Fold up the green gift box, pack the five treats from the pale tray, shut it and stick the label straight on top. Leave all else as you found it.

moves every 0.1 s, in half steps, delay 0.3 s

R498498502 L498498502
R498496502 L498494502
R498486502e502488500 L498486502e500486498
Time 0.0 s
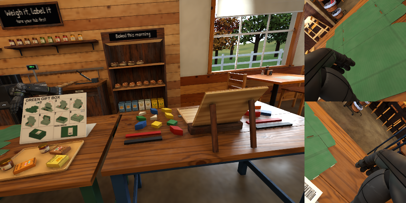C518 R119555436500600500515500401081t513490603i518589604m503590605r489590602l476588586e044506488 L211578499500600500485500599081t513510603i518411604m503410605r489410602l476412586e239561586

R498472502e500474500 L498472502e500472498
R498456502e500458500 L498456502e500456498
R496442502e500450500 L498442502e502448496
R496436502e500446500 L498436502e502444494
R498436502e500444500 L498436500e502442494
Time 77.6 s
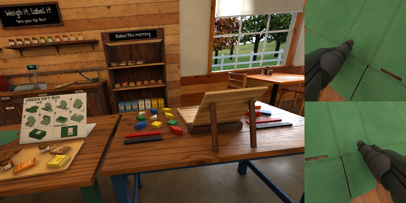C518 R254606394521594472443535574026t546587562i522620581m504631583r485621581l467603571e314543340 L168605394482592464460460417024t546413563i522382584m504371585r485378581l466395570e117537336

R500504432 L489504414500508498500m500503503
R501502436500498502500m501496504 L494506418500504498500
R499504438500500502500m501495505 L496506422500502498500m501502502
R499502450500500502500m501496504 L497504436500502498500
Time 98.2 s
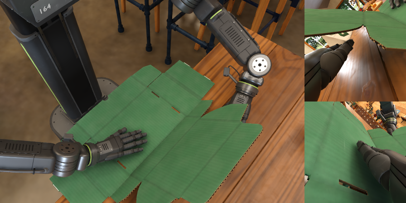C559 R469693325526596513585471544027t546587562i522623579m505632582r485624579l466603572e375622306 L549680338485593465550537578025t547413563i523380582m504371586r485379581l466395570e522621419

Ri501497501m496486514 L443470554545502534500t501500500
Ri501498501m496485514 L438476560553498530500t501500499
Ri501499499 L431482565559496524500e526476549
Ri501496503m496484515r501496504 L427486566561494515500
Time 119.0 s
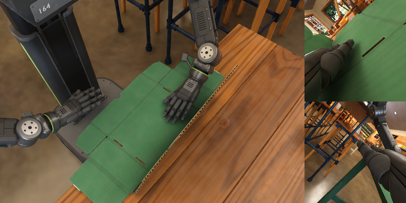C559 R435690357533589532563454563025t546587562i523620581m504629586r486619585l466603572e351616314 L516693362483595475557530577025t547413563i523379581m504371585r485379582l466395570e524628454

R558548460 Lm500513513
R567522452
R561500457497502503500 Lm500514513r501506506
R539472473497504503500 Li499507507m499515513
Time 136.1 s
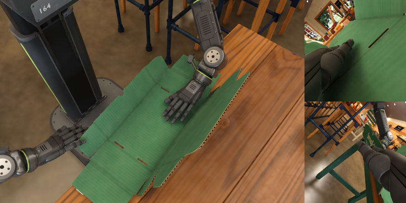C559 R428686321531594515567467567025t546587562i523621581m503629586r486621582l466603571e350601308 L517693361479595477564531570025t547413563i522379581m506371585r485377581l466395570e524628450

Rr500499501l501499502 Lr501501500
R499498502497500503500r500499500 Lr501501501
R490490496487496521500
R481480491479494540500r500499500l500501499 Lm502524519
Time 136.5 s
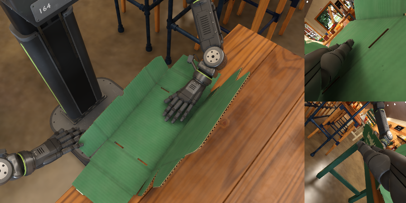C559 R428686320531594515567467567025t546587562i523621581m503629586r485622582l467601573e350601308 L517693361479595477564531570025t547413563i522379581m505371585r485378582l466395570e524628450

R477474483471492552500r500502497l500501499
R484472476470494553500l500501499
R504478461473496543500l500501499 Li502503503m501524519
R527484450481496528500
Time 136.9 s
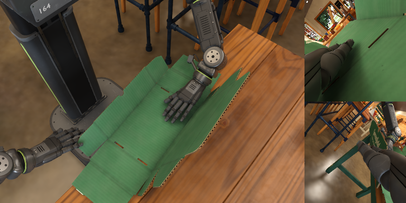C559 R425684319518598508568481570025t546587562i523621581m503629586r485618586l467602573e349598308 L517693361479595477564531570025t547413563i522379581m505371585r485378581l466395570e524628450

R552490442490496515500l500501499 Lr500502502
R568488442493496508500l500499500e555536476
R579478454495496506500l500499500 Li502503504
R586466468492494506500r500503496 Lm501524519r501502502
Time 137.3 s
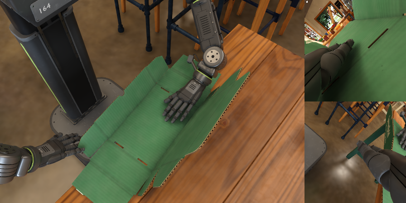C559 R426681312496600495568507573025t546587562i523621581m503629586r485619585l466604571e351596306 L517693361480595477564531570025t547413563i522379581m504371585r485378581l466395570e524628450

R590460488491494508500 Lr501502503
R591458502488494508500r498504494l500500501 Li502503503
R590464522488494508500r498504494 Li502502502
R585474539487494510500r498504494 Lr501502502
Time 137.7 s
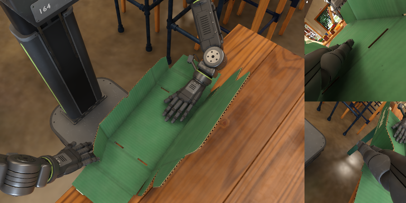C559 R438677305492599491565512575025t546587562i523621581m503629586r487618586l467603571e361602302 L517693361479595477564531570025t547413563i522379581m504371586r485378582l466395570e524628450

R572490554489494509500r499500500 Li502503503m500524519r501501501
R557502560492496506500m499502498r500499500
R540514561l500500499 Lr500502502
R527518558r501500500 Li503503503
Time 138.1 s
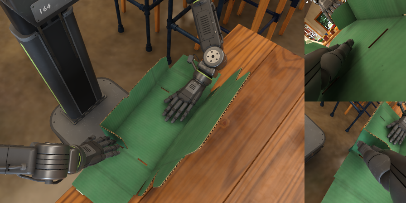C559 R453672308487598484561521576024t546587562i523621581m504627587r485620584l467603572e373607299 L517693361479595477564531570025t547413563i522379581m504371586r485378582l466395570e524628450

R514516541r500504495
Rt501500500 Lm500524518r501502502
R501504508
Rt499500500l500500501 Li502502503
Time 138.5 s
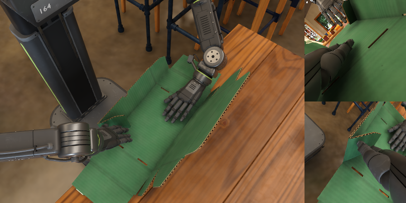C559 R460674318485597481560524576025t546587562i522620582m503629585r486617587l467603572e382611299 L517693361479595477565531570025t547413563i522380581m504371586r485378582l466395570e524628450

Rt500500501
hold
Rt501500500 Li501505505
Rl500500499 Li501503502
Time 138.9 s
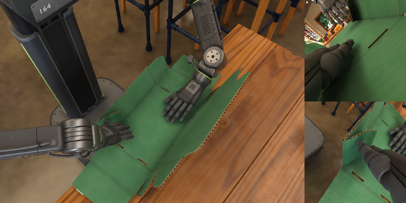C559 R460675320485597481560524577025t546587562i522620581m503629585r486619585l466603571e383612299 L517693361479595477565531570025t547413563i523379581m504371586r485379582l466395570e524628450

Li500504504
R497498495t502500500 Li500502502
R485488469r500499500 Lr501502503
R469480439501500498500r500502497
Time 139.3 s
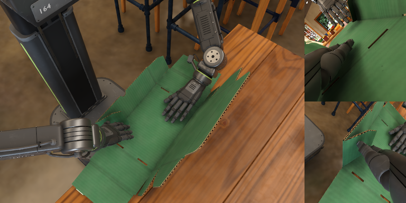C559 R460675319485597481560524577025t546588563i522621581m503629585r486619585l467603572e383612299 L517693361479595477565531570025t547413563i523380581m504371586r485379582l466395570e524628450

R446484422505502494500t499500500l500500501 Lr502502502
R426496423508504494500 Lr502501501
R424506438509506492500 Lr502501502
R434510454508504494500
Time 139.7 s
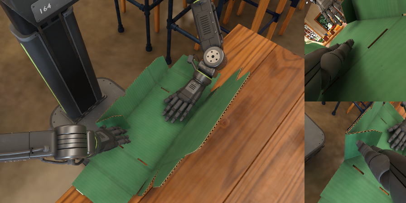C559 R457673313486597482560523577025t548587562i522621581m503629585r486618586l467603571e381611299 L517693361479595477565531570025t547413563i523379581m503371586r485378582l466395570e524628450

R458508472 Li500502502m501523518
R479504485501502498500
R494502495l500500499 Lr500501501
hold
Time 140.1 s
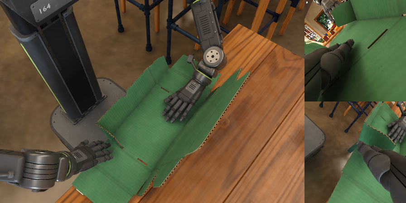C559 R446673304490599487563516576025t546587562i523621581m503629585r486619586l467603572e369606300 L517693361480595477565531570025t547413563i523380581m503371586r486378582l466395570e524628450

Li500502503
Lm502523519r500501501
R506502471501510498500 Lr500501500
R515506415504530495500l500500501e518502494 Lr500501501
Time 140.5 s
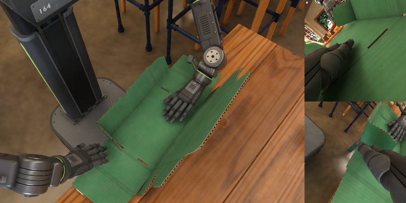C559 R444674302490599487563516576025t546587562i523621581m503629585r486619585l467603571e367605301 L517693361480595477565531570025t547413563i523379581m503371585r486378582l466395570e524628450

R534510368507546492500e536510492 Li500503503m502523518r500502502
R554512349506552490500 Lm502524519
R581512364505548491500
R608514390504540493500 Lm502523518r500502502
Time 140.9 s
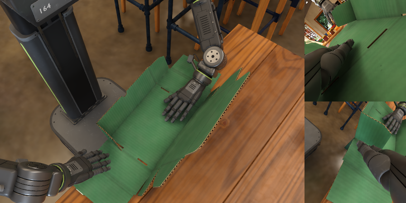C559 R446674295490599490570514570025t546587562i523621581m503629585r486619585l466603571e368605300 L517693361480595477565531570026t547413563i523379581m503371585r485378581l466395570e524628450

R620518434501530496500l500500499
R615522483500520497500
R584522522
R540520548 Li499502502
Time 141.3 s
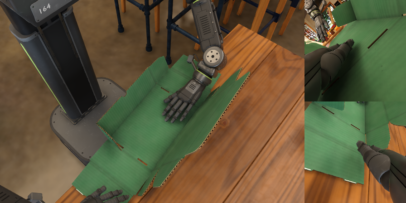C559 R459677274493600497586508550025t546587562i523621581m503629585r486619585l467603572e381610299 L517693361480595477565531570025t547413563i523380581m503371586r486379582l466395570e524628450

R494512559e463498500 Lr499502503
R458504564497502500500
R444494571498502506500r500499500l500500501 Lr499502502
R448482579495502512500r499502497 Lr500501501
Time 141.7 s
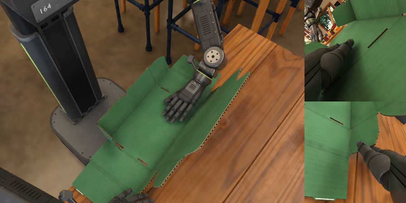C559 R472680277493600497590508544025t546587562i522620582m503629585r486619585l467603571e394614300 L517693361479595477565531569025t547413563i523379581m504371586r486378582l466395570e524628450

R465474586493502518500 Li500503503r500502501
R483472593491504519500i501500500 Lm502523517r500502502
R500472595491504519500
R516474598494506519500i502500500r500503496l500500499 Li500503503r500503503
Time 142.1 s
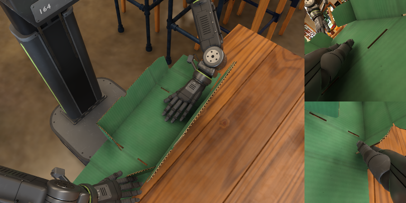C559 R464679288489599494590512542025t546587562i522620581m503629585r486618586l467603572e383611299 L517693361480595477565531570025t547413563i522379581m503371586r485378582l466395570e524628450

R528480590496506517500 Li500503504r500502503
R540490579495504515500i502501499 Li500502503r500502503
R549498563 Li500503503m503522518r500502502
R554508554499502504500i499500500m501501499 Li500503503r500502501
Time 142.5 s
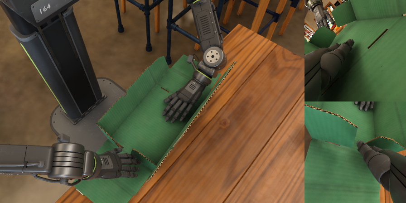C559 R463675304478597490589524539025t546587562i522620582m503629586r485619585l467603572e380609298 L517693361480595477565531570025t547413563i522380581m503372586r485379582l466395570e524628450

R545510539 Lm503524518r500502502
R529508522500502500500m501501498l500500501 Lm503523518
Rm501500499
R503500503m501501498r500499500
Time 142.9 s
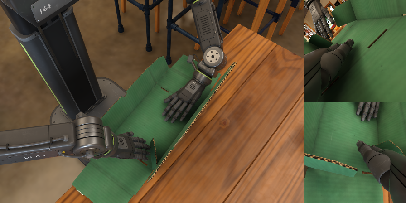C559 R471674314473596489588529536025t546587562i523621581m503629586r485619585l467603571e390612299 L517693361480595477565531570025t547413563i523379581m504371585r485378581l466395570e524628450

Rm500501499r500503496
Rm500501500
Rm499500500
Rr500503496 Lm502523518
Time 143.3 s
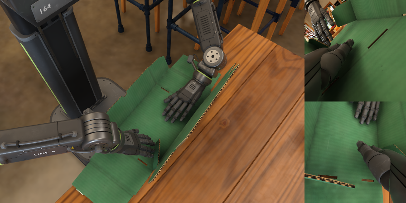C559 R473675316473596489589529536025t546587562i522620581m504628585r486618587l467603572e393614299 L517693361480595477565531570025t547413563i523380581m504371586r485378582l466395570e524628450

Rr500499500
Rr499502497
R483498486m500500501
R456492462501498498500m500501500e457476492
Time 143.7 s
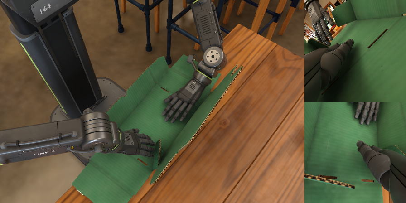C559 R473675316473596489589529536025t546587562i522620581m504628586r486619585l467603572e393614299 L517693361480595477565531570025t547413563i523380581m504371586r485378582l466395570e524628450

R439492436502496494500r500503496
R438498415504494490500m499499501 Li499503504
R450508404505496488500m499500500l500500499
R462514404506496487500
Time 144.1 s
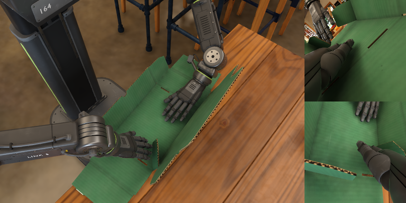C559 R470674313474596489589529536025t546587562i522620581m504629586r485619585l467603572e391613299 L517693361479595477565531570025t547413563i523380581m504371585r485378582l466395570e524628450

R473514421505496488500m500501499 Lm503522518
R486508451
R493504478
hold
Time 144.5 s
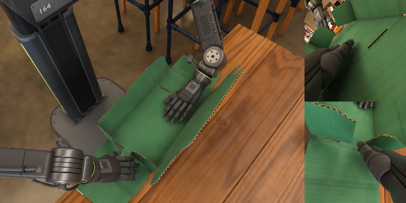C559 R462676298481598492589521540025t546587562i522620581m503629586r485619585l467603571e380608298 L517693361480595477565531570025t547413563i522379582m503371586r485378582l466395570e524628450

hold
hold
R500452500
R500408503
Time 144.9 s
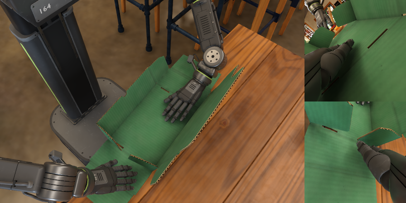C559 R460676293483598492589519541025t546587562i522620581m503629586r485619585l467603571e379608299 L517693361479595477565531570025t547413563i522379581m504371585r485378582l466395570e524628450

R507384519499496502500 Lr499502502
R516396546498492506500
R536428587495482512500e543482487 Li500504503
R551460621493476515500r500499500 Lm503523518
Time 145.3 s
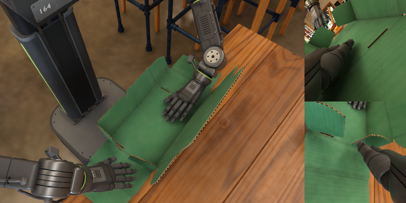C559 R461668293483598492589519541025t546587562i522620581m503629586r485619585l467603571e377606298 L517693361479595477565531570025t547413563i522379581m504371585r485378582l466395570e524628450

R558490637491474516500r500502497 Li500503502
R555510629493476515500e599518498
R542534602495480512500e585514502 Li500502502
R528554569496486507500e561516505 Li500501502
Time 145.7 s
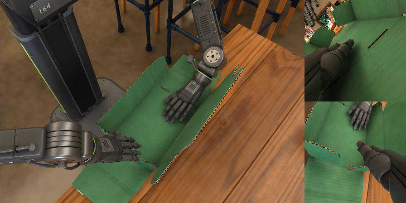C559 R466656308479597486583525549025t546587562i522620581m503629586r486618587l467603571e382602296 L517693361479595477565531570025t547413563i522380581m504371586r485378582l466395570e524628450

R514574539 Lr500502503
R504584517 Li500502503
R499586504 Li500503504
R496580499 Lr500503503
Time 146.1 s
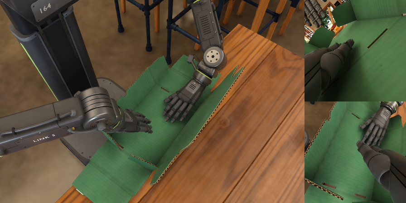C559 R473662324474595480576533556025t546587562i522620581m503629586r486619586l467603571e397605296 L517693361479595477565531570025t547413563i523379581m504371585r485378582l466395570e524628450

R493560496 Lr500504504
R491542492 L497516503i500502502r500503503
R488530492 L497502500r500502502
R487524491m500497503 L496486499
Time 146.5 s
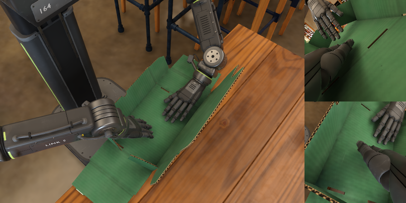C559 R473676325474594480575533557025t546587562i522620581m503629586r486619585l467603571e399611298 L517693361480595477565531570025t547413563i523379581m504371586r485378582l466395570e524628450

R490520494m500497503 L499468502i500502502e523468501
Rr499502497 L506454511i500500499r500499499
R494512498 L526454549512494492500i500499498m502519513r500498498
Rm499495506r499501498 L546458590513484490500i500498498m501512507
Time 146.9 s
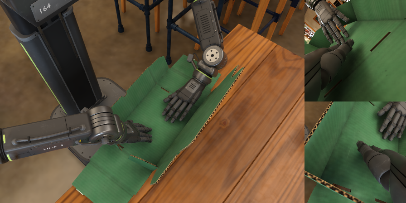C559 R472680324476595481576531557027t546587562i522620581m504633580r486621584l467603571e397613299 L517691361480596478565530570022t547413563i522381583m504376590r485380584l466395570e525627450

Ri500499501m499494508r499500498 L565466627518476489500m500504502
Rm499493509r499500498 L573472645518472489500m499491495
Rm499492510r499500498 L578476652518470489500m498483489e496424621
Rr499500498 L579480647518470489500m498484488e489424607
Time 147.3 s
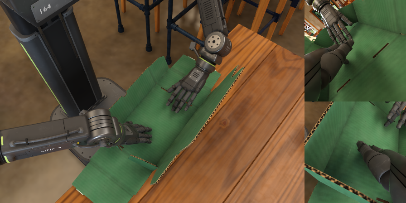C559 R471681323477596482576529558028t546587562i522621581m504634578r486622582l467603571e396613299 L522684370486597483562523575013t547413563i523380581m506395604r485378582l466395570e529620457

Rm499491511r499500498 L578482618519468490500m499490491
Ri501499501m499490512r499500497 L577484577519466490500m499494494
Rm500489512r499501496 L577486521519462493500m500495494
Rm500489513 L576488476518460494500m500496496
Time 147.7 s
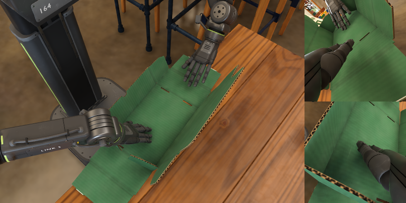C559 R471681324477596482577529557028t546587562i522621581m504634579r485622582l467603571e395613299 L535680395494599490549511586022t547413563i523380581m504378593r485378582l466395570e529608478

Rm500488514r500501499 L574492448517458493500
Rr500501500 L569492438517458493500
Rm499487515 L549494452511470494500
Rm499486515r501499502
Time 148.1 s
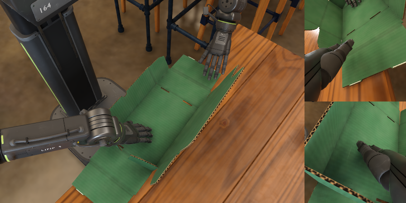C559 R472681324477596482577529557027t546587562i523620581m504633579r484622579l467603571e396613299 L548678399499600501530500595025t547413563i523380581m504371586r485378582l466395570e528603482

Rm499485516r501498503
Rm499484517 L500498497
Rm499483517
Rm499483517 L498498499500500500500
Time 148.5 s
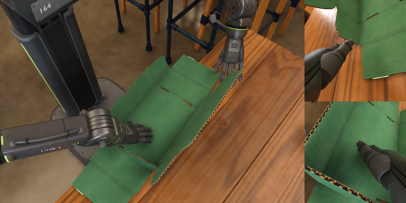C559 R472681324478596482577529558027t546587562i523620581m504633580r485623580l467603571e395613299 L556677393501600507514493599025t547413563i522380581m504371586r485378582l466395570e531605474

Rm499482518 L490506481
Ri499501500m499481518 L478516452
L462522443
Rm499480519 L448520463e504508480
Ri500500499m499479519 L433512498501500498500
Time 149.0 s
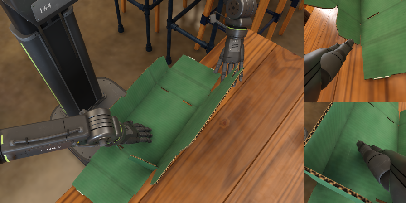C559 R472680324478596482577528558026t546587562i523620582m504632581r485621582l467603571e395613299 L556677392501600507514493599025t547413563i522380581m504371586r485378582l466395570e531605474

Ri500499500m499478519 L422500526504500498500
Rm499478520 L414490532508498499500
Rm499477520 L408482521514498499500
Ri500501500m499477520 L405476503520496499500
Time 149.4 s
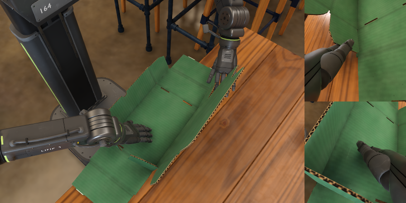C559 R472680324478596482577528558027t546587562i522621582m504632582r485621582l467603571e395613299 L549681386501600507514493599025t547413563i522380581m504371586r485378582l466395570e532607470

Rm500476520 L404474483521496497500i501500500
L407474467523496498500
Ri500500499m500475520 L411476453521496497500i502499499
L425482443517494499500i503499499
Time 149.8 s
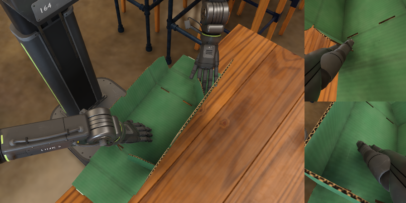C559 R472680324478596482577528558026t546587562i522621581m503631583r485621582l467603571e395613299 L534679390502599514512486598025t547413563i521380581m504371586r485378582l466395570e531605475

Rm500474521 L440490438514496499500
Ri500501499 L455498435508496499500i500501500
Ri501502498 L467506437i499500500m501500500
Rm500474521 L478508449500498500500i499500500
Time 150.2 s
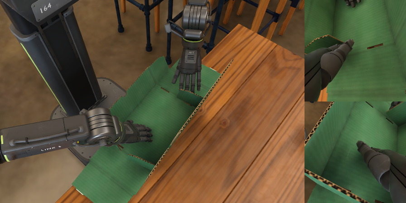C559 R472680324479596482577528558025t546587562i522620582m504630584r485621582l467603571e395613299 L520675384503597526509474596025t547413563i523379581m503372586r485378582l466395570e533608466

Ri500502498m499473521 L488506468m500500499
L495502485m500499498
Ri500501499 Lm500499499r500499499
Rm500472521
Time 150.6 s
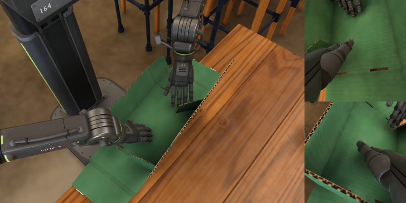C559 R472680324479596482577528558026t546587562i523621581m504630584r485621582l467603571e395613299 L514675374502596529507470595025t547413563i523379581m504372587r485379583l466395570e533613454

Lr500499498
Rm500472521 Lr500500499
Lr500499498
Lr500499499
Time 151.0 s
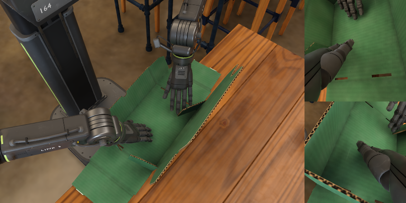C559 R472680324479596482577528558026t546587562i523622580m503630584r485621582l467603571e395613299 L513676372502596529507471596025t547413563i523379581m504371585r485379583l466395570e533613452

Lr499500500
Rm500472521 L506496518
L521492550500502500500e507474553
L543492576494504500500r500499499
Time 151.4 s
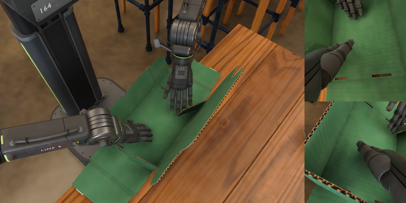C559 R472680324479596482577527558026t546587562i523622580m504630585r485621582l467603571e395613299 L513676372502596529507471596025t547413563i523379581m504371586r485378582l466395570e533613452

L563500583490506502500r500499500
L574508577487506502500
L580514564486504501500
L567514547487502500500r500500499
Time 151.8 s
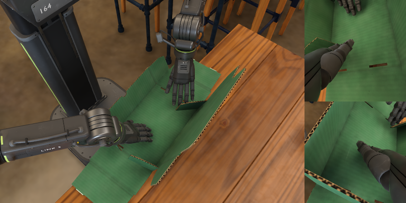C559 R472680324479596483577527558026t546587562i523622580m504630585r485621582l467603571e395613299 L516675378502596528508472596025t547413563i523379581m504371586r485379582l466395570e534610459

L543508527
hold
Lr500499499
Lr500498498
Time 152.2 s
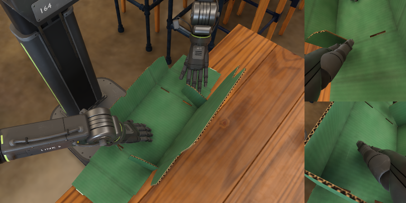C559 R472680324479596482577527558026t546587562i523622580m504630585r485621582l467603571e395613299 L529677390502598520511480597025t547413563i523379581m504371586r485378582l466395570e532605473

Lr500499498
Lr500498498
Lr500500499
L496500499
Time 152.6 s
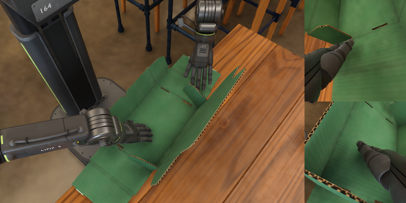C559 R472680324479596483577527558026t546587562i523622580m504630585r485621582l467603571e395613299 L531677391502598518511482598025t547413563i523379581m504371586r485378583l466395570e531605475

L494500498r500501501
hold
Rm500471521 L497498497500502500500
hold
hold
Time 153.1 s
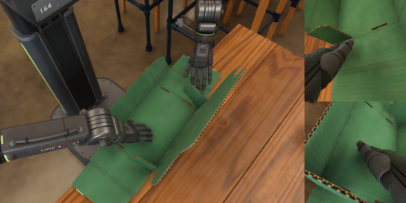C559 R472680324479596483577527558026t546587562i523622580m504630585r485621582l467603571e395613299 L531677391502598518511481598025t547413563i523379581m504371586r485378581l466395570e531605475

hold
L491494556496516502500
L483490615492532503500
Rm499472521 L469490655489544504500
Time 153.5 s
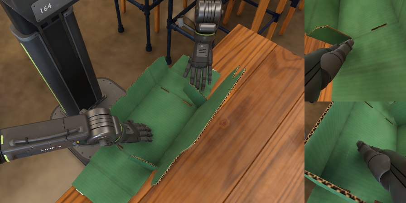C559 R472680324479596483577527558026t546587562i523622580m504629585r485621582l467603571e395613299 L531677391502598518512482598025t547413563i523379581m504371586r485379582l466395570e531605475

L454492661489546504500
L425498639492540503500
L399506611493534505500
L387514561495524503500
